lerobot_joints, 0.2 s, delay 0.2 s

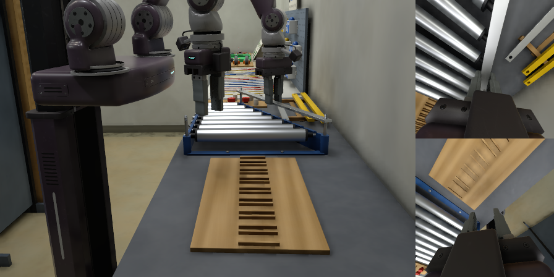R joints 5 -2 35 122 0 24 24, 316 -212 147, 1 0 -100, -49 -87 0, 40. L joints -7 24 29 97 0 29 131, 434 141 96, 0 0 -100, 83 55 0, 19. Torso joints 706. Base. Camera 489 -1042 325, -20 94 -28, 98 20 -3
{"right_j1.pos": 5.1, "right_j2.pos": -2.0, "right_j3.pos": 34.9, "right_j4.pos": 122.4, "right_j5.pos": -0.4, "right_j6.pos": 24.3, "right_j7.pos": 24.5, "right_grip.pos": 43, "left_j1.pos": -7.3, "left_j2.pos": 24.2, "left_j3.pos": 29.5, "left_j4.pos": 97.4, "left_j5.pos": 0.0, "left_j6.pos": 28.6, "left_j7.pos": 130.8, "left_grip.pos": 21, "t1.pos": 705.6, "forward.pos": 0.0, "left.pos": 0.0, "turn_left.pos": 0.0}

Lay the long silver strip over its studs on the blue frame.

{"right_j1.pos": 5.1, "right_j2.pos": -2.0, "right_j3.pos": 34.9, "right_j4.pos": 122.4, "right_j5.pos": -0.4, "right_j6.pos": 24.3, "right_j7.pos": 24.5, "right_grip.pos": 43, "left_j1.pos": -7.2, "left_j2.pos": 25.0, "left_j3.pos": 29.9, "left_j4.pos": 97.1, "left_j5.pos": 0.1, "left_j6.pos": 27.7, "left_j7.pos": 130.7, "left_grip.pos": 0, "t1.pos": 705.6, "forward.pos": -0.1, "left.pos": 0.0, "turn_left.pos": 0.0}
